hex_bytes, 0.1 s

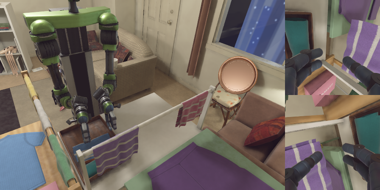R -258 771 624, 29 64 -71, -24 77 60, 35, tips 0 -27 145, 12 26 147, -12 26 147. L -130 770 721, 33 65 -69, 38 -76 -53, 35, tips 0 27 145, 12 -25 147, -12 -26 147. Base. Camera 1004, 3 59 80, 100 -5 0

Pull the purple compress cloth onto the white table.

7DF75D81D8928027FCB4E8008008008008008008008008008088A88247657F981AB67800800800800800800800800800800800800
